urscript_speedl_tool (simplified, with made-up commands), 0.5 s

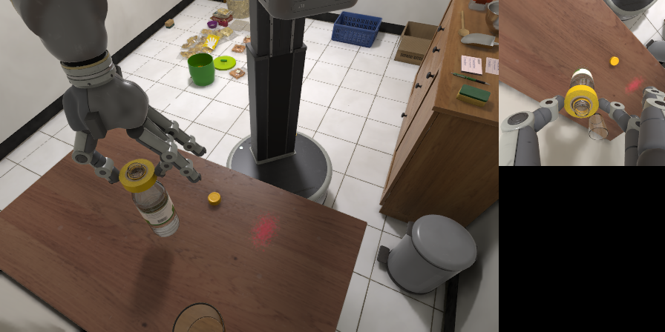R -215 397 317, 1 99 -12, 99 0 13, 58, tips 0 -42 176, 30 111 168, 0 39 178, -30 101 173. Camera 1552, -3 78 63, 100 4 0

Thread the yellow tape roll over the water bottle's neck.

speedl(in_tool([0.001, 0.001, 0.008, 0.00, 0.00, 0.00]), a=5)
rq_move(184)
set_thumb([0.000, 0.000, 0.000])
set_index([0.000, 0.004, -0.004])
set_middle([0.000, 0.000, 0.000])
set_ring([0.000, 0.005, -0.003])
